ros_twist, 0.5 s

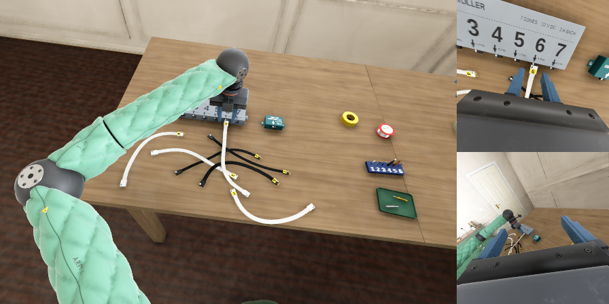R 639 -366 326, 70 71 -7, 67 -69 -26, 110. L 797 147 53, 0 0 -100, -19 -98 0, 34. Camera 278 239 660, 53 -12 -84, -10 -99 8

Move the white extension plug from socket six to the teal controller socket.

right_twist: {linear: {x: 0.000, y: 0.000, z: 0.000}, angular: {x: 0.00, y: 0.00, z: 0.00}}
right_gripper: {position: 0.110}
left_twist: {linear: {x: 0.000, y: 0.002, z: -0.014}, angular: {x: 0.00, y: 0.00, z: 0.00}}
left_gripper: {position: 0.034}
